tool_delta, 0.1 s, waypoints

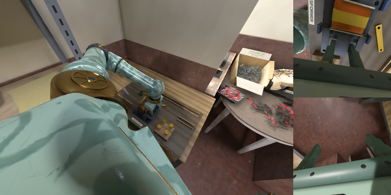R 375 460 -76, 0 100 0, -51 1 86, 110. L 41 540 364, 0 100 1, 63 -1 77, 31. Base. Head 60 48. Camera 1437, 0 74 67, 100 0 0

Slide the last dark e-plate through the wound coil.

R500500499499500500500 L510500500500500499469 B500500500 E499500
